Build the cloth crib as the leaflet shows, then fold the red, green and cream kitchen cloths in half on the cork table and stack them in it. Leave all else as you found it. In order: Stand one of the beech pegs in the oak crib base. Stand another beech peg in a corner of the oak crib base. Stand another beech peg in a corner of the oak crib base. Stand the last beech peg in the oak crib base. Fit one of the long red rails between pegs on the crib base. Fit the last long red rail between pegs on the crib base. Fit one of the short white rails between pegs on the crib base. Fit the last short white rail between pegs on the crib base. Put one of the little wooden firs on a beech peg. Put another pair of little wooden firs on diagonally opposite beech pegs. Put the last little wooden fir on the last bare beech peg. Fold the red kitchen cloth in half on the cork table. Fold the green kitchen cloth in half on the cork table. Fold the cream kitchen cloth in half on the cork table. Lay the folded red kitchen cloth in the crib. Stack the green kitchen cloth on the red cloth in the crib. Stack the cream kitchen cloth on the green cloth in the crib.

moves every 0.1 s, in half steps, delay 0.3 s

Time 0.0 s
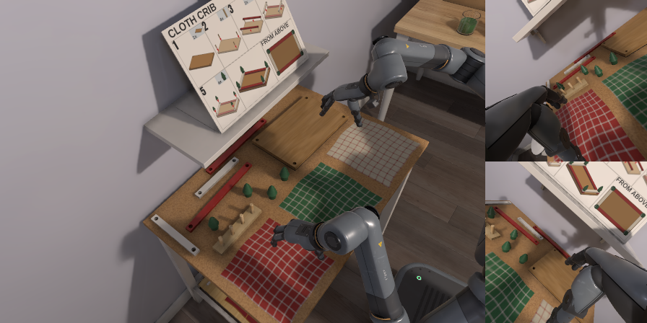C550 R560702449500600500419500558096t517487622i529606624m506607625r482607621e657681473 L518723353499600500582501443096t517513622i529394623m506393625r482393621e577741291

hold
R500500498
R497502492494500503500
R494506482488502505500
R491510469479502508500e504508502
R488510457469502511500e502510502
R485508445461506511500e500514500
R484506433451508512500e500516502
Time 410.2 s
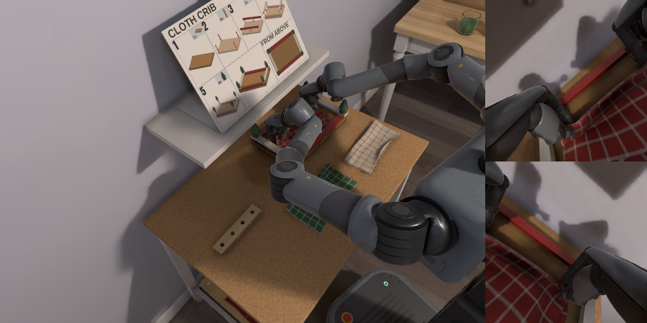C550 R548755518507600494430509571001t516534625i524551625m506552625r487540559e634669463 L513752483498600498570500429000t516465625i524449625m506449626r486457557e512685378

R500504500t502521494i499494497m500492496r500501499 L498502500
R502498498r500501499 L500498500
R504490498502498502500t502522493i499493497m500491496r500501499 L502492498502498502500
R506482496 L505486494
R507476493502498504500t502522493e520474504 L509482489504498502500
R507474489502496504500e522476504 L515478487504496504500e487488491
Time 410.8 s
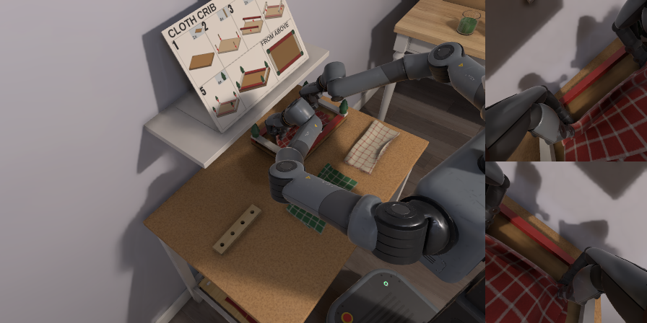C550 R548754517507600494430509571001t516534625i524551625m506552626r487542557e634668463 L513752483498600498570500429000t516465625i524449625m506449626r486457557e512685378

R509472489504494504500 L517476483502494504500
R511474489i499492497 L517476483502496504500
R513476487502496502500 L517480483502496502500
R511476485500496502500 L517480483
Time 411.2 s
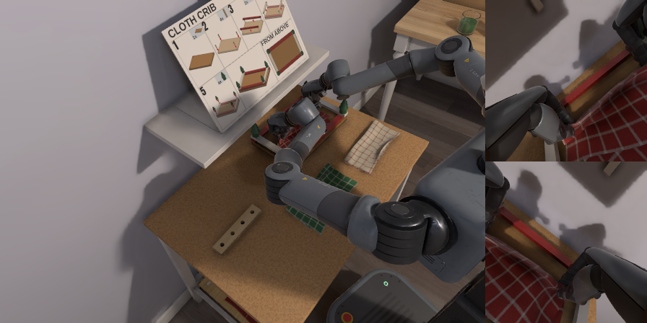C550 R549749516505600497428506569001t516534625i524551625m506552626r486543556e639664464 L515748480496600501572504431000t516465625i524449625m506450626r486457557e510684376

R513476485500496500500 L519480482500496500500
R515476487500496500500 L519480482
R515478485500496500500 L519482482498496500500
R513478485498496500500 L518482480498496500500
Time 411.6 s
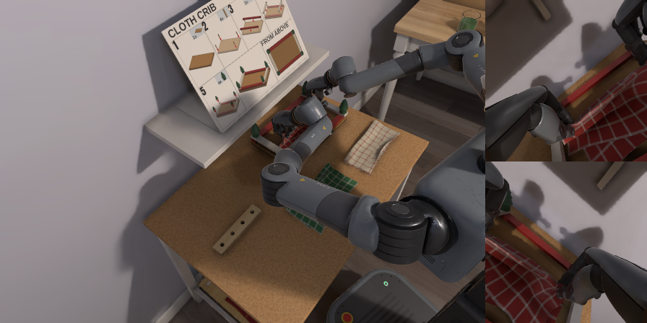C550 R552744513503600498426503567001t516534625i524551625m506552626r486543556e645661464 L519743477495600503574505433000t516465625i524449625m506450626r486457557e507682374

R513476485498496500500 L518482480
R513476485500496500500 L519482482500496500500
R515478485500496498500 L518482480e496490498
R517480485 L520484480498496500500e496488498
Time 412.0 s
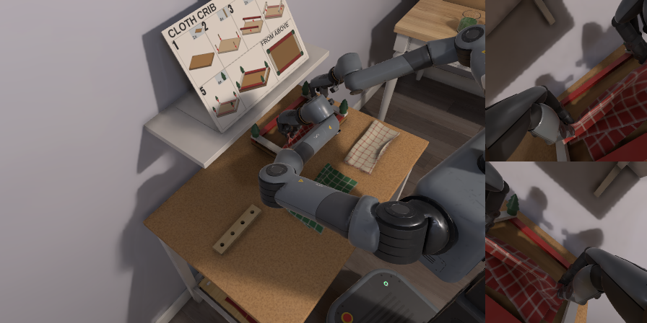C550 R555739510503600498424504565001t516534625i524551625m506552626r486543556e650657464 L523739473495600502576505435000t516465625i524449625m506450626r486457557e506681373

R517482483498498498500 L520486480498498498500
R517484483498496498500 L520488480498498498500
R515484483 L518488480
R513488485 L515492483500498500500
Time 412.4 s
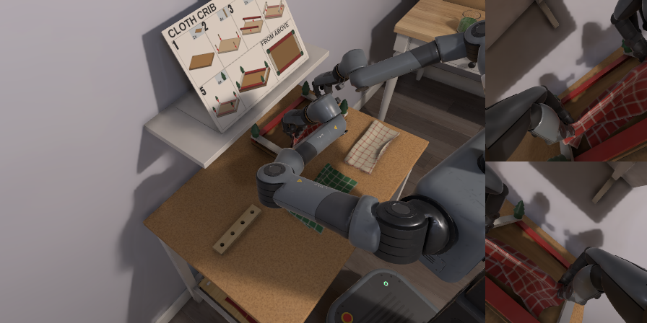C550 R558734506504600498422505563001t516534625i524551625m506552626r486543556e656653464 L528736468495600502577505437000t516465625i524449625m506450626r486457557e504679371

R509490489 L511494487500498498500
R507494493500498500500e506488497 L509496491498498498500
R506496496 L506498496
L504498498
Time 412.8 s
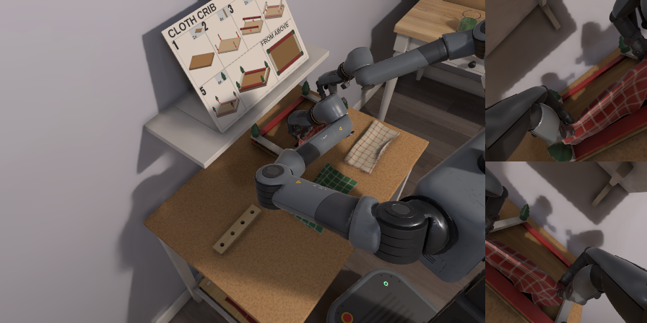C550 R561731503505600498422505562001t516534625i524551625m506552626r486543556e659651463 L531734464496600501578504438000t516465625i524449625m506450626r486457557e504679370

R502498498498500498500 L502498498
hold
hold
hold
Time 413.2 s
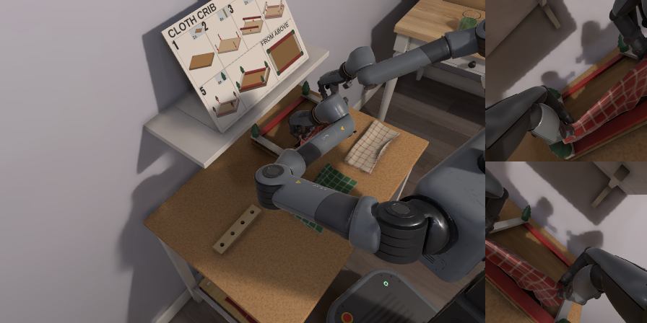C550 R562731502505600498421505561001t516534625i524551625m506552626r486543556e660650463 L532733464496600500579503438000t516465625i524449625m506450626r486457557e504679371

L502500500
hold
R502500500 L502498500
R504498500 L502492502
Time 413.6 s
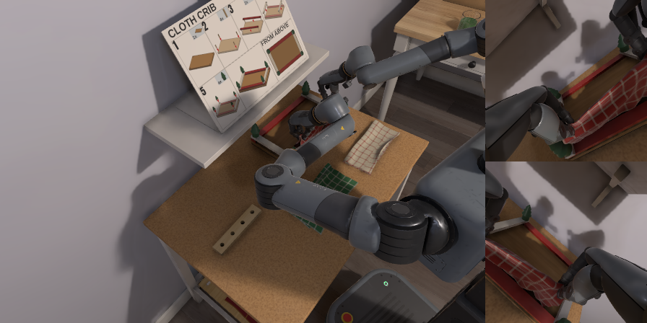C550 R562731502505600497421506561001t516534625i524551625m506552626r486543556e660649463 L532733464496600500579503438000t516465625i524449625m506450626r486457557e504679371

R504496502 L502488504
R504496502 L502490504
R504498502 L502492502
hold
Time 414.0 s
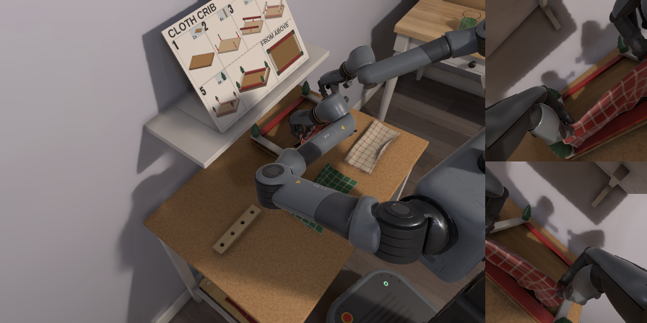C550 R562731502505600497421506561001t516534625i524551625m506552626r486543556e660649463 L532732464496600500579503438000t516465625i524449625m506450626r486457557e504679371

L502496500
R500498500
L500498500
hold
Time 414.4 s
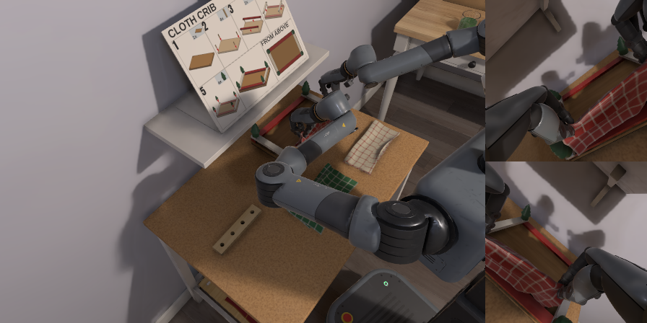C550 R563730503505600497421506561001t516534625i524551625m506552626r486543556e660649462 L533731464496600500579503438000t516465625i524449625m506450626r486457557e504678371

hold
R500500500
hold
hold
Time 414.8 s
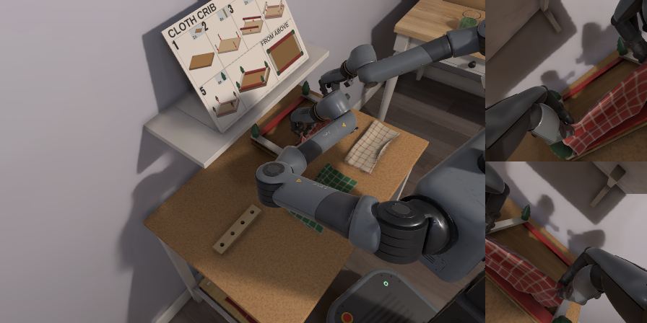C550 R563730503505600497421506561001t516534625i524551625m506552626r486543556e661649462 L533730464496600500579503438000t516465625i524449625m506450626r486457557e504678372

hold
R500504500 L500502502
R498508502 L498508502
R495512506 L496512504
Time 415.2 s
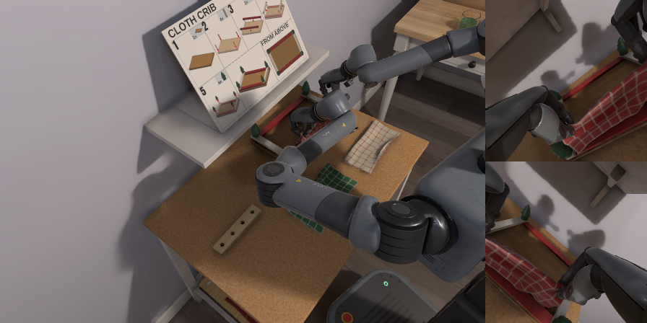C550 R563730503505600497421506561001t516534625i524551625m506552626r486543556e660649462 L533730464496600500579503438000t516465625i524449625m506450626r486457557e504678372

R493514509 L493516507
R491514511 L491516509
R489512511 L491514511
R487510515 L489510515
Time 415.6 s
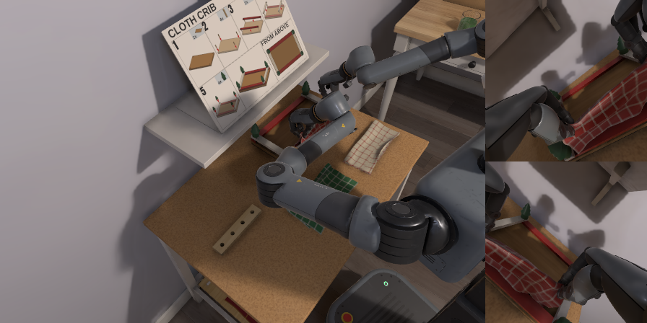C550 R562732504505600497421506561001t516534625i524551625m506552626r486543556e659650463 L532732465496600500579503438000t516465625i524449625m506450626r486457557e505679372

R485510515502498502500 L487510515
R483512517 L485508515502498500500
R485512517 L485510515e505496508
R487512515 L487510515
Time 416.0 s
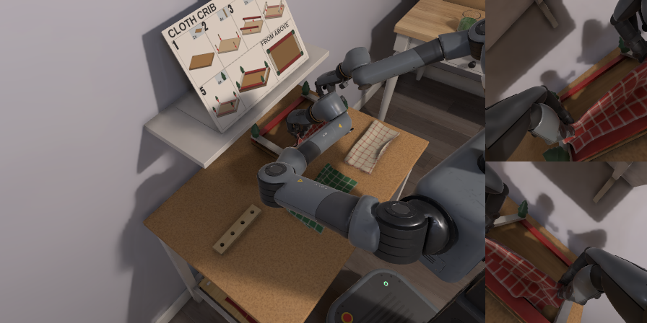C550 R560735507505600497421506561001t516534625i524551625m506552626r486543556e656652463 L530735468496600500579503438000t516465625i524449625m506450626r486457557e506680373

R489512513 L487512515500500502500
R489514513502502502500 L489514513
R491516513 L489514513502502502500
R491518511502502502500 L489516513502502502500
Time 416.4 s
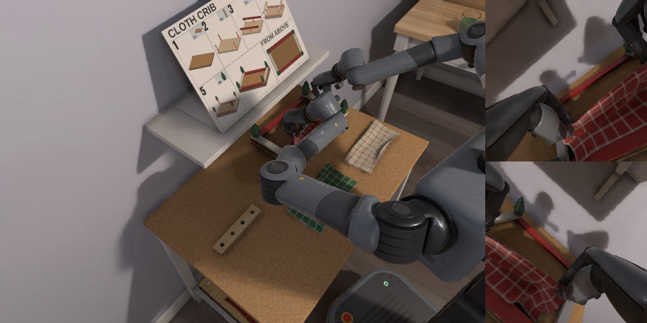C550 R556738510505600497421505560001t516534625i524551625m506552626r486543556e651655464 L527738472496600501579504439000t516465625i524449625m506450626r486457557e507680374

R491516511502502504500 L489516513502502502500
R491516511 L489516513502502504500
R493518513502500502500 L489516511
R493520513502500502500 L491516511502500502500
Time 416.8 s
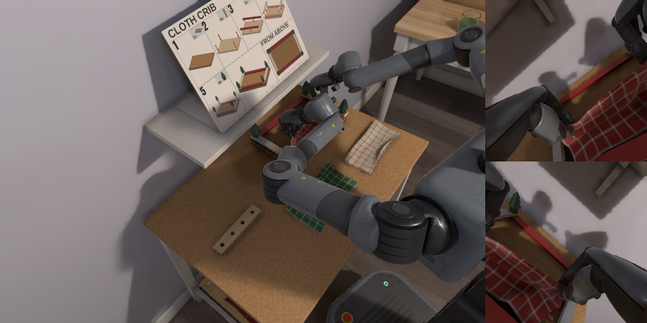C550 R554742513503600499422503562001t516534625i524551625m506552626r486543556e648658464 L524741475495600502578505438000t516465625i524449625m506450626r486457557e509681375

R491520509 L491518511
R491520509 L493520509
R493520509502500502500 L493518507502500502500
R495518506e488508499 L493516507
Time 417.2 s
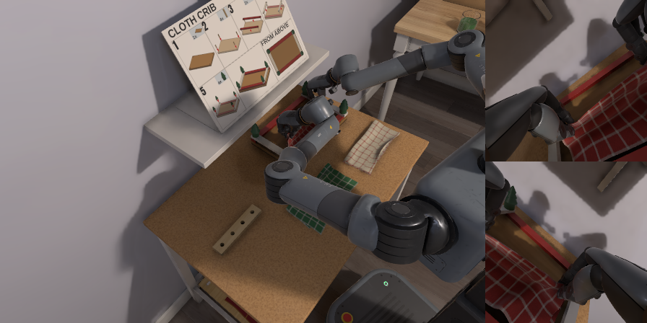C550 R553745515502600500421502562001t516534625i524551625m506552626r486543556e646661464 L522744477493600503578507438000t516465625i524449625m506450626r486457557e510683376

R496514504 L496512504
R496508504 L496508504
R498508504 L498506502
L498504502
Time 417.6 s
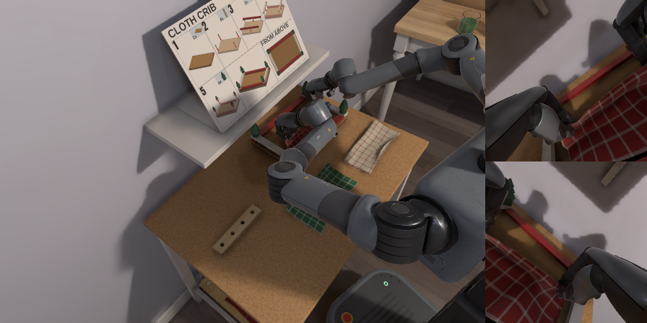C550 R551749517501600500421501562001t516534625i524551625m506552626r486543556e643664464 L521748479492600504578508438000t516465625i524449625m506450626r486457557e511684377

R500502500
R500500500
L500500500
hold
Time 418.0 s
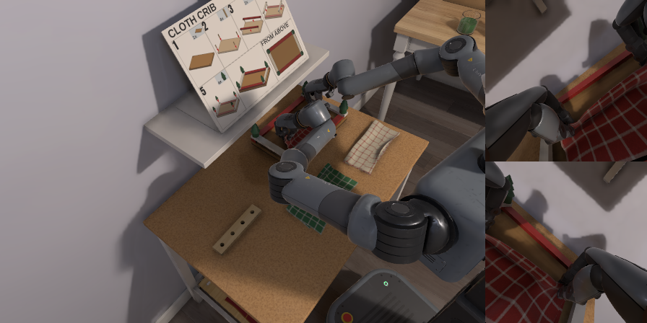C550 R551751518501600501421501562001t516534625i524551625m506552626r486543556e642665464 L520749479492600504578508438000t516465625i524449625m506450626r486457557e512685377

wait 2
R498502500 L500500500
R498502502 L498500502
R496504502 L496502502
R496504504 L496504504
R496504504 L496506504
R495504506 L494506504
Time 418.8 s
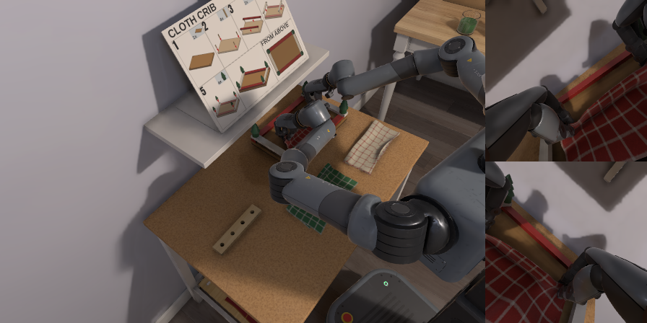C550 R550751518501600501421501562001t516534625i524551625m506552626r486543556e641665464 L520750480492600504578508438000t516465625i524449625m506450626r486457557e512685378

R494504504 L494504504
R496504502 L496504504
R498502504
L498502500
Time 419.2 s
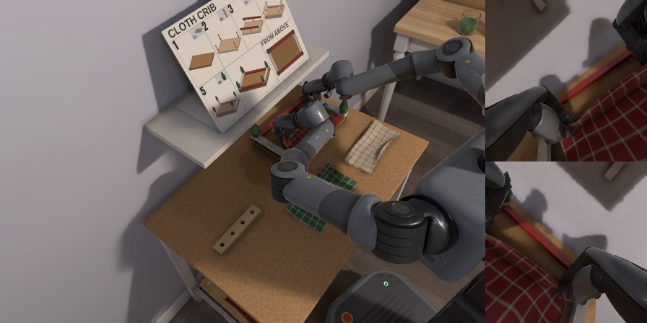C550 R549752519501600501421501562001t516534625i524551625m506552626r486543556e640666464 L519751481492600504578508438000t516465625i524449625m506450626r486457557e513686378

hold
R498502500
hold
hold
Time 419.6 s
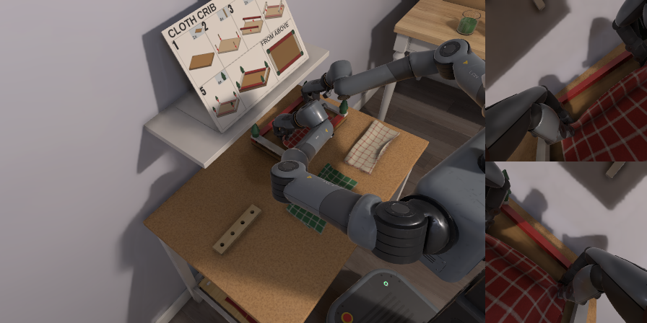C550 R549753519501600501421501562001t516534625i524551625m506552626r486543556e639667464 L518751481492600504578508438000t516465625i524449625m506450626r486457557e513686378

hold
R500498502t502519494i500495498m500493496r500500501 L498500502t502484495i500506498m500506496
R498498502t501505498i501507501m500505499r500499504 L496498504t501497498i501494501m500494499r500502504
R496494504t500490499i502519501m500518499r500498508 L496496504t501511499i502483501m500483500r500503507
R494492504t500484499i502523500m500518500r500500507 L494494504t501517499i502481499m500480499r500501506
R494490504t500483499i502519498m500518499r500499506 L494490504t500517500i502481498m500481499r500500506
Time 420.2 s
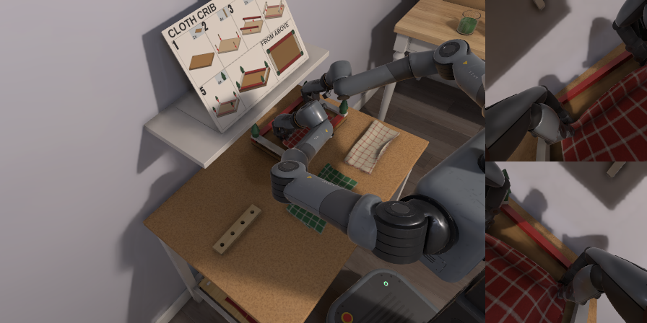C550 R549753520501600501421501562001t516534625i524551625m506552626r486543557e638667463 L518751481492600504578508438000t516465625i524449625m506449626r486457557e514686378

R494490503t500491499i501510498m500509499 L496488504t500509500r500500504
R496488502 L496486504m500495500
R498486502m500501500 L498486502
R500486502 L498488500
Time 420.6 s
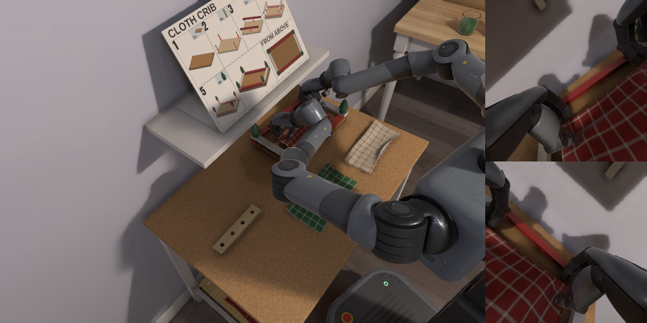C550 R548751521501600501421501562037t517520624i526573625m506573625r487541566e637666463 L517750482492600504578508438036t517480624i526428625m506427624r487459565e514685379

R500486500 L500488500
R500488500 L500488500
R500490500 L502490500
R500494500 L502494500e496490500
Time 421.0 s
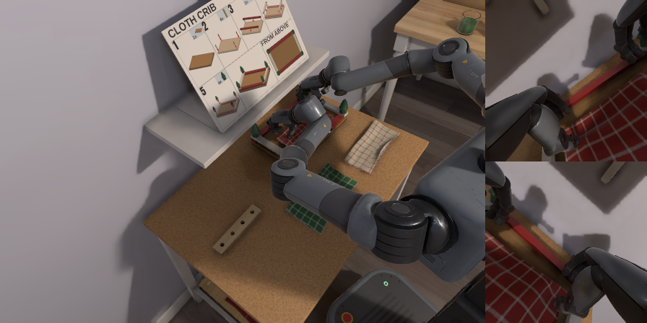C550 R547749521501600501421501562041t517518623i526575624m506575624r487540567e637665463 L517747483492600504578508438041t517482624i526425624m506424624r487460566e513684379

R500496500 L500496500
R500496500 L500496500
hold
hold
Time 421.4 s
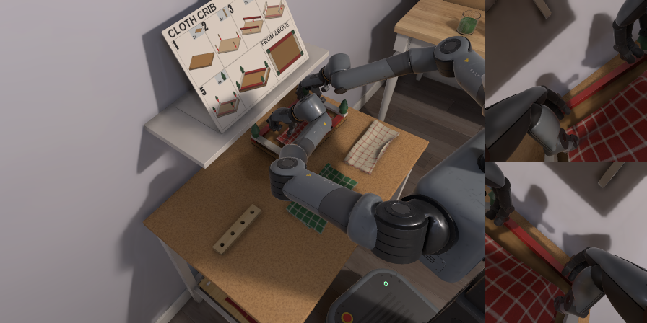C550 R547747521501600501421501562041t517518623i526575624m506575624r487540567e638665464 L517745483492600504578508438041t517482624i526425624m506424624r487460567e513683379

hold
hold
R511494489500502502500t500498500i500502500m500502500 L509494489500502500500t500502500i500498500m500498500
R522488476500504502500e539476505 L520488478500504498500
R537482463502506502500 L533480463500504498500i500498500
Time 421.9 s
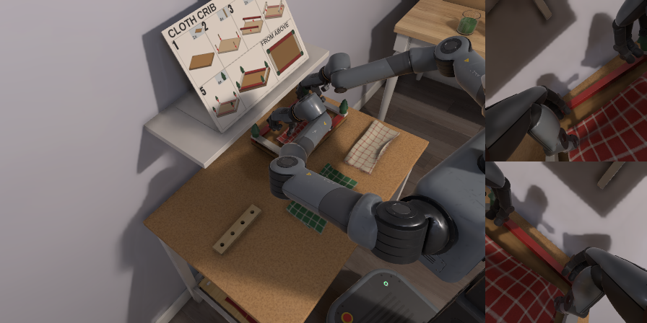C550 R547746521501600501421501562041t517518623i526575624m506575624r487540567e638664464 L517745483492600504578508438041t517482624i526425624m506424624r487460567e513682379

R544476450502506502500 L544476454500504496500
R555474441500506502500 L552474445500504496500
R559476437500504502500 L555476439498504496500e473490470
R563478434500502500500 L559478435496504494500e478490476
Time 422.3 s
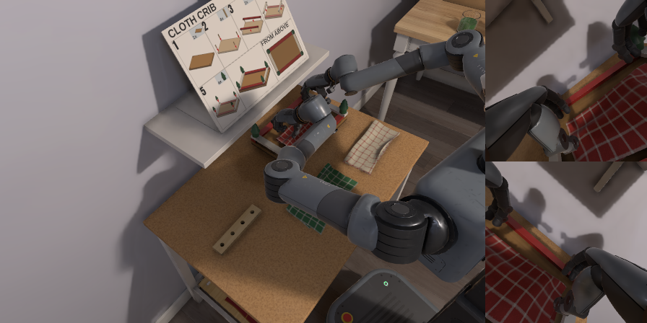C550 R552744516500600502424499564044t516516623i526577624m506577624r487540567e645661464 L522742477494600504576507436044t517484624i526423625m506422624r487460567e509682376

R560480433498502498500 L559480435e482492479
R556482431496502496500 L552484433496502496500
R550486429 L544486432496502496500
R534492429496500496500 L526490432496502496500
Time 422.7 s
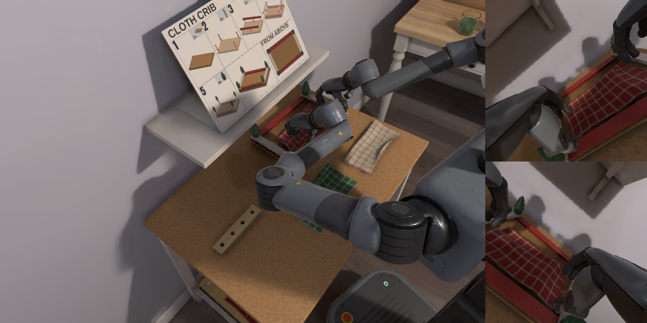C550 R565738502499600503426497567044t516516623i526577624m506577624r487540567e663657463 L534737464497600503575504434045t517484624i526423624m506422624r487460567e504681370

R516500426e519490492 L510498429
R493506422498502496500 L488506427496500498500
R475510420 L471512424496500498500
R463514419498500498500 L461514423496500498500
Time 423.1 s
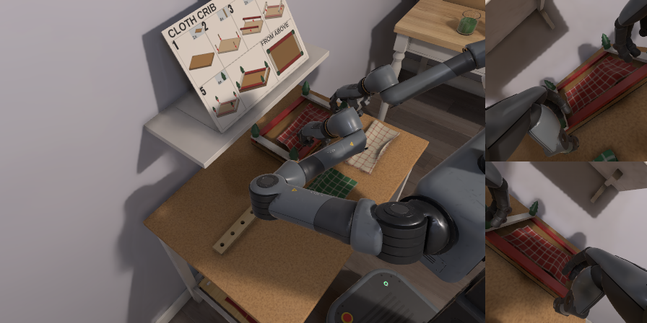C550 R574736487500600501426500568044t516516623i526577624m506577624r487540567e675654459 L542735450499600502574502432045t517484624i526423624m506422624r487460567e500681365

R459516419498500498500 L457516421e469482420
R459518419498500498500 L455516424496502500500e475482418
R459520419e441522515 L457518425e481482417
R459526421 L460524427
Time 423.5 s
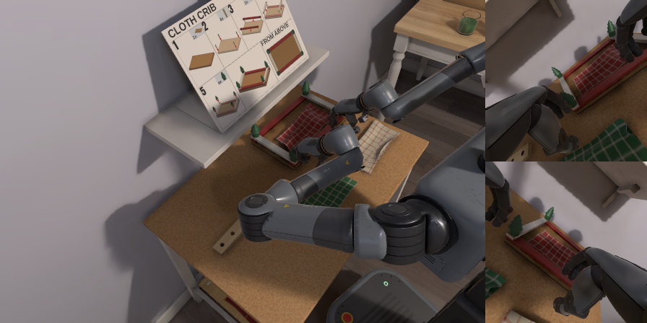C550 R567738468502600500427501568044t516516623i526577624m506577624r487540567e669657462 L534738431500600500574500432045t517484624i526423624m506422624r487460567e492679346

R462532427500500498500 L460530431498500498500
R469532440 L467534443
R476530454 L474530458498500500500
R483526469 L481524471
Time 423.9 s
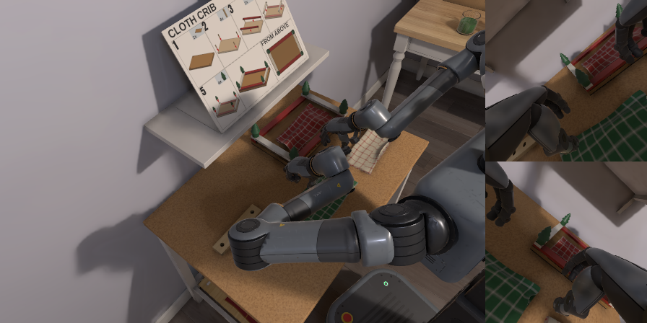C550 R559744451503600499427502568044t516516623i526577624m506577624r487540567e656663464 L525743416500600498573499432045t517484624i526423624m506422624r487460567e489676328

R488520479498500500500 L488520481
R493512487e484504499 L493514487
R495508492 L495508492
R498504496 L498504496
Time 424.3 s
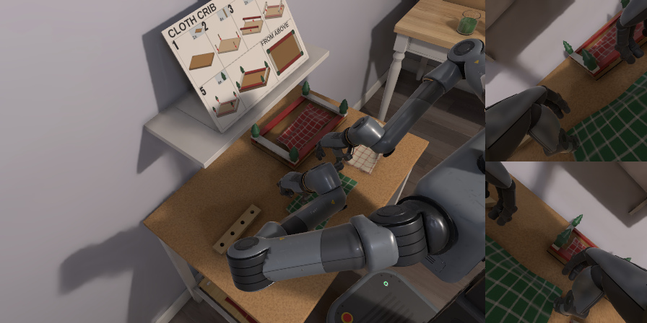C550 R554749443503600499427503568044t516516623i526577624m506577624r487540567e649669464 L521748409500600497573498432045t517484624i526423624m506422624r487460567e489675320

R500502498
hold
hold
R500506500 L498506500
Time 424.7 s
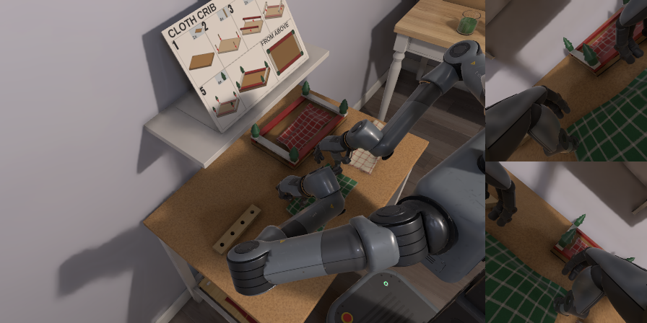C550 R554750442503600498427503568044t516516623i526577624m506577624r487540567e647669464 L520749408500600497573498432045t517484624i526423624m506422624r487460567e489675319

R498512500 L498512500
R498520500 L500520502
R500524500500498500500 L500524504
R500522500 L500524502500502500500
R500518500 L500518502e501504508
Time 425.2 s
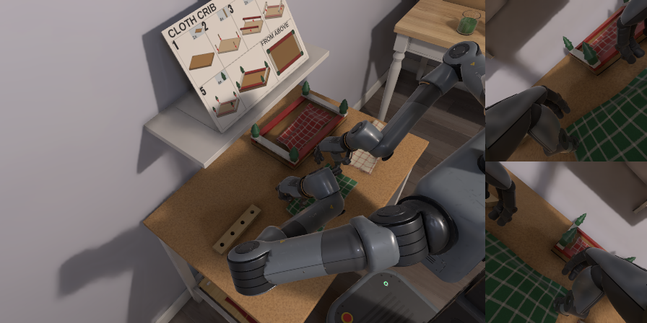C550 R554752442503600498427503568044t516516623i526577624m506577624r487540567e647670464 L520751408500600497573498432045t517484624i526423624m506422624r487460567e489676319

R500512500 L500512502
R500510502 L498508502
R500506500 L500506500
L502504500
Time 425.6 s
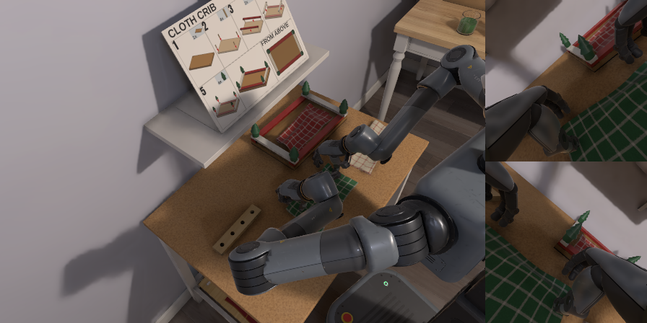C550 R553757442503600498427503568044t516516623i526577624m506577624r487540567e646673464 L520756408500600497572498431045t517484624i526423624m506422624r487460567e490678321

R500502500
hold
hold
hold
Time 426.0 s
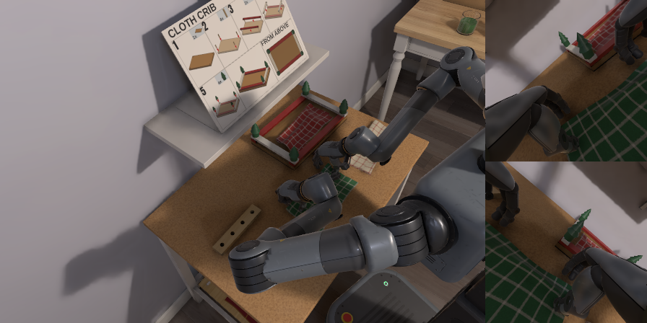C550 R553758442503600498427503568044t516516623i526577624m506577624r487540567e646674464 L520757409500600497572498431045t517484624i526423624m506422624r487460567e490679321

R500504500 L500504500
R500508498 L500508500
R500510498 L500510498
R500506500 L500508500
R502504500 L500506500
